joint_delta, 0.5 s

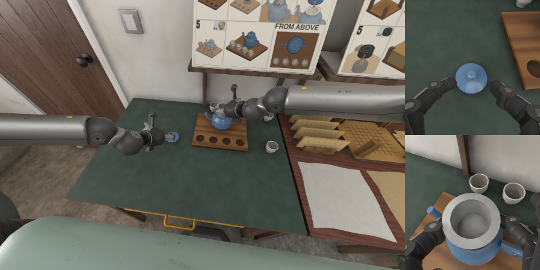R joints 99 33 -114 106 -28 -31 -147, 672 -22 916, 69 38 -62, 48 -88 0, 48, tips 0 -35 145, 23 78 145, 0 30 146, -23 79 145. L joints 101 68 -126 136 -27 -50 -149, 525 230 872, 73 -13 -67, -17 -99 0, 40, tips 0 30 145, 23 -100 131, 0 -28 147, -23 -102 129. Torso joints 664. Base. Camera 130 11 1384, 62 8 -78, 13 -99 0

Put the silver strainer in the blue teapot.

R489498494495515494489485t500509499i500501500m500486497 L500500500500500500500499t500500500i500497497m500500500r500500500 B500500500
